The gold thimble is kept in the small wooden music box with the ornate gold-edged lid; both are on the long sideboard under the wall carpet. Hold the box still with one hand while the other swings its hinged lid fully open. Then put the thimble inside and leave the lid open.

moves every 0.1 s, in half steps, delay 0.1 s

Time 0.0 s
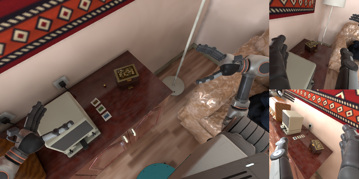C562 R564638357401510512507459591126t500425645i523574647m500574647r477574647e617703306 L418640300547515587588492454126t500576645i523426647m500426647r477426647e411689193

hold
B500500494
B500500480
B500500465
B500500461
B500500469
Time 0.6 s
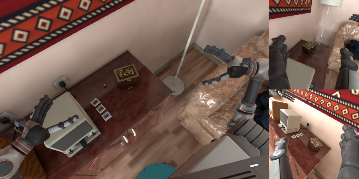C562 R576638354403510520515459590126t500425645i523574647m500574647r477574647e624703299 L425640310554515583584492446126t500576645i523426647m500426647r477426647e410689205

hold
hold
hold
hold
hold
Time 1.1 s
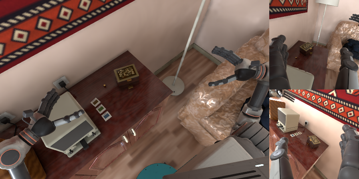C562 R579638353403510522517459590126t500425645i523574647m500574647r477574647e626703297 L427640313556515582583492445126t500576645i523426647m500426647r477426647e409689208

hold
hold
hold
R496494497497498506500 L506500499499500494500
R493488493494494511500 L515498496496500487500
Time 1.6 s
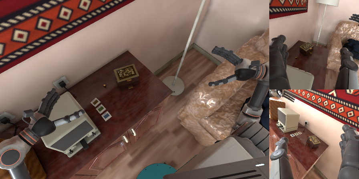C562 R579638353403509522517460590126t500425645i523574647m500574647r477574647e626703297 L427640313556515582583492445126t500576645i523426647m500426647r477426647e409689208

R488480490489490518500 L525498494493500479500
R482472487484488524500 L534498492491502472500
R480468484483486528500 L536498490489502468500
R481468483483484530500 L536496490490502466500
R482468485480484531500 L538498490490502466500
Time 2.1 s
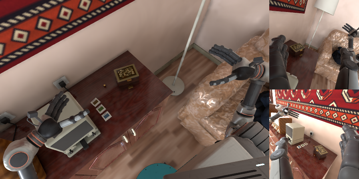C562 R574630349401489511513477596126t500425645i523574647m500574647r477574647e619706299 L436639311560506580576465446126t500576645i523426647m500426647r477426647e414694206

R484470487479482529500 L538496492488504465500
R488470488479482527500 L536496490487504467500
R491472490479482527500 L534496492487504467500
R493472493479482527500 L534498490488506465500
R495474493479482527500 L532498491488506465500
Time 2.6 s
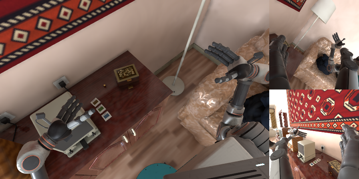C562 R571621346406465499500498600126t500425645i523574647m500574647r477574647e610709300 L446638308563496578558437449126t500576645i523426647m500426647r477426647e420699205

R497476495478482525500 L530496491487506467500
R498476498478482525500 L530496491485506467500
R500476500476480524500 L530496491485506467500
R502478502476480522500 L528496493485506469500
R503482505476480522500 L525496494485506469500
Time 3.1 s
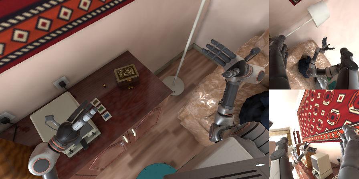C562 R571615345416446493482516597126t500425645i523574647m500574647r477574647e603711299 L453637306564488575535417456126t500576645i523426647m500426647r477426647e424702203

R503482509476478522500 L525496494485506467500
R504482511476478520500e480504497 L526498492485508467500e527516498
R504484511476478520500e483504495 L523498494485508469500
R506488513476478520500 L523496494485508469500
R503488517477478518500 L521496495485508469500
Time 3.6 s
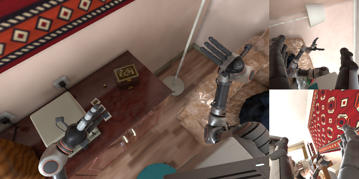C562 R573610348430429491458531585126t500425645i523574647m500574647r477574647e597712298 L460636304564479574506405468126t500576645i523426647m500426647r477426647e430705202

R503490519475478518500 L519498497485508469500
R505492521475478518500 L519498497483508469500
R504494523475478518500 L519496495483508469500
R504494525475478518500 L519496497485508469500
R502494527475476516500 L518498499485510469500
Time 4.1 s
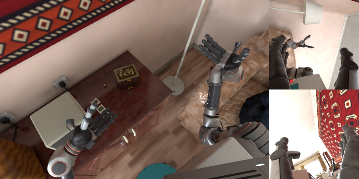C562 R574607354446416497434540563126t500425645i523574647m500574647r477574647e590713297 L466635303562471572472405485126t500576645i523426647m500426647r477426647e435708200

R501496531475476516500 L516498501483510469500
R501500533475476516500 L514496502483508469500
R500500535475476514500 L512496502485508469500
R500500538475476514500 L510496504485510471500
R499502542473476514500 L509496508483510471500
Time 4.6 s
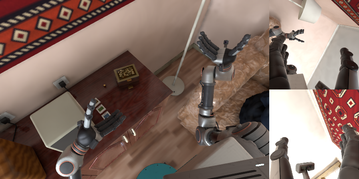C562 R575606362457410505417541538126t500425645i523574647m500574647r477574647e587713298 L469634303559464572447415501126t500576645i523426647m500426647r477426647e438709199

R497504544473476514500 L508496512483508469500
R496506546474476512500 L506496511483508469500
R496508548474474512500 L504494511483508469500
R494508550474476512500 L504494513485508469500
R491508551474476512500 L503496517485508469500
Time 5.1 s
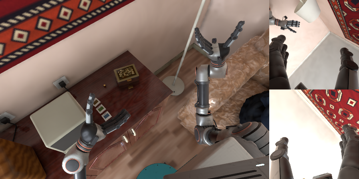C562 R574608377466408519407535504126t500425645i523574647m500574647r477574647e585713300 L471632307554459573424438520126t500576645i523426647m500426647r477426647e440710201

R489510551472476511500 L501496518483510469500
R487512553472476511500 L501496516483510469500
R485516552474476512500 L501496516485508471500e503500509
R483516552474474510500 L501498516485508471500e502500511
R481518554472474509500 L501498518483510469500
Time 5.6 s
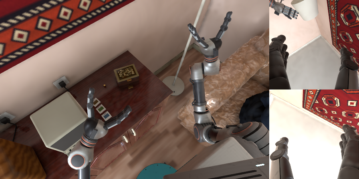C562 R570611391469411534406523474126t500425645i523574647m500574647r477574647e586712303 L471631312548455576413466535126t500576645i523426647m500426647r477426647e440710204

R479520553472476509500 L503500519483510469500
R477520551472476509500 L501502518483508469500
R473522550472476507500 L501502518483508471500
R473524550470476507500 L503502519483510471500
R469528550470474507500 L503504519483510469500
